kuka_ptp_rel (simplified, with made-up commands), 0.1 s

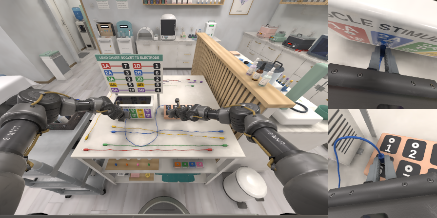R joints 72 15 -110 66 -7 -22 -81, 734 -46 67, 70 40 -59, 50 -87 0, 12. L joints 84 31 -123 77 -32 -21 -45, 684 293 48, 53 0 -85, -1 -100 0, 12. Torso joints 854. Base. Head 0 45. Camera 125 0 693, 71 0 -71, 0 -100 0

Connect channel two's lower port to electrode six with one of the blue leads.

R: PTP_REL {A1 0.78, A2 0.82, A3 0.26, A4 2.20, A5 -0.59, A6 -1.19, A7 0.32}
R: GRIP(0.4)
L: PTP_REL {A1 0.34, A2 0.82, A3 0.02, A4 2.42, A5 -0.30, A6 -1.60, A7 0.62}
L: GRIP(0.0)
